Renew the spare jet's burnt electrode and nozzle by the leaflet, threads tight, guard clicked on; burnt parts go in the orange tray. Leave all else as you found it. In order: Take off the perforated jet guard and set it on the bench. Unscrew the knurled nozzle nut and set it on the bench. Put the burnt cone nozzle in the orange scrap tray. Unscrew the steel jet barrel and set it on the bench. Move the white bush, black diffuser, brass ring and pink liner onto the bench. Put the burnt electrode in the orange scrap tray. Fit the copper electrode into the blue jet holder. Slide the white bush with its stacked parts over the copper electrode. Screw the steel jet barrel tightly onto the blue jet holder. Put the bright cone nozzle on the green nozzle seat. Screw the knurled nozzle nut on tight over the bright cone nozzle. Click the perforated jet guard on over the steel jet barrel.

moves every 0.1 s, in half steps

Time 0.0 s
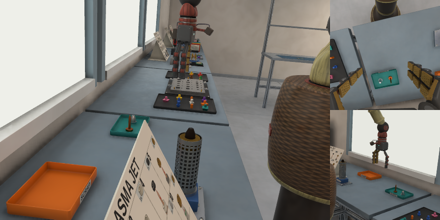C518 R518554515501600500475500403132e584405494

R502496501500500500460
R502494494500498500460
R503492482500496500460
R504484462500494500500
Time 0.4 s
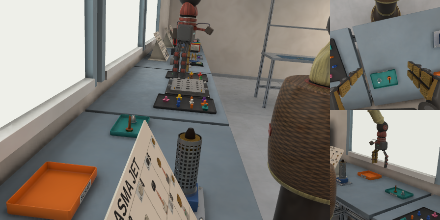C518 R518553513501600500477500403129e584405493

R504476440499490502500
R502470413499484502460
R502466390500480500460
R503466376500476500465
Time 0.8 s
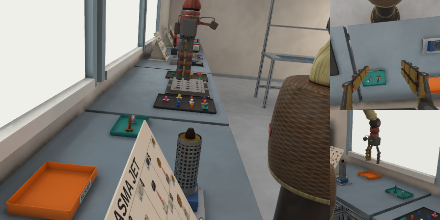C518 R518547493500600501489501401097e589401484

R502468370497474500500
R500470369497472500500
R503474368497472500500
R503476368497470500500
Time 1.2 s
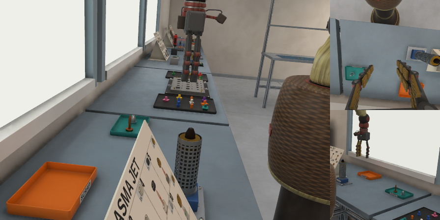C518 R518542465500600501509501400075e593398472

R502480367497468500500
R503484366496468499500
R503488366497470498500
R502492367498470499500
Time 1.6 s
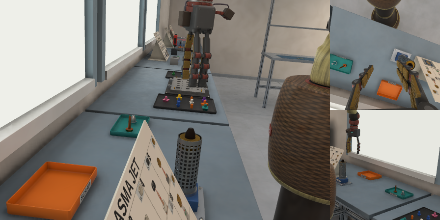C518 R518539436500600501531501405075e593399462

R502496370497472500500
R502502383497474500500
R503508398496476499500
R504514420496480499500
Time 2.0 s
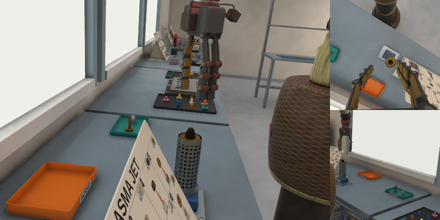C518 R519541412500600501548501412075e590402451

R502520441497482500500
R501520463497486500500
R501516483497492500500
R501508496
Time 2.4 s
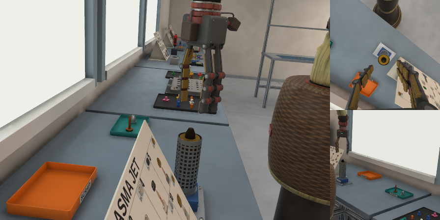C518 R518545405500600500555500417075e587406445

R503502500499498502500
hold
hold
hold
hold
